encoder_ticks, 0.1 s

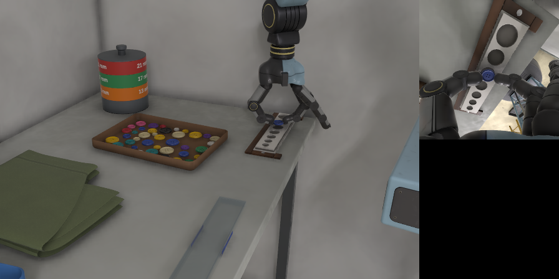R joints 8 27 -17 129 15 26 112, 510 -201 27, -2 -2 -100, -86 -51 3, 20, tips 0 -24 158, 30 115 164, 0 19 160, -30 115 164. Torso joints 436. Base. Camera 107 836 479, 46 -78 -42, -86 -51 0
2142,2361,1852,3511,2215,2345,3328,20,0,-24,158,30,115,164,0,19,160,-30,115,164,436,0,0,2048

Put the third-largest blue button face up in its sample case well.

2145,2370,1858,3512,2222,2333,3323,17,0,-23,157,30,115,164,0,18,159,-30,115,164,436,0,0,2048
